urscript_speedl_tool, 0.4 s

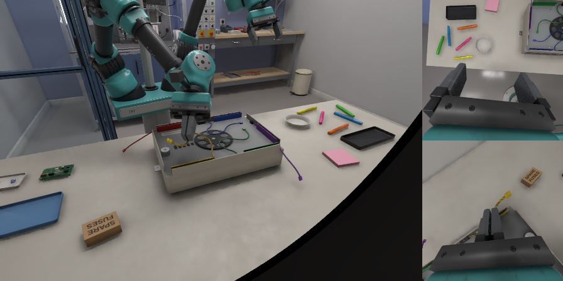R -59 263 462, -10 61 -79, -99 0 13, 2. L 216 105 942, 29 79 -53, -95 17 -27, 94. Camera 422, 0 52 85, 100 1 0

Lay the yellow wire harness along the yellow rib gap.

speedl(in_tool([0.173, 0.024, 0.015, -0.40, 0.16, 0.30]), a=5) # right
rq_move(255) # right
speedl(in_tool([0.000, 0.000, 0.000, 0.00, 0.00, 0.00]), a=5) # left
rq_move(0) # left
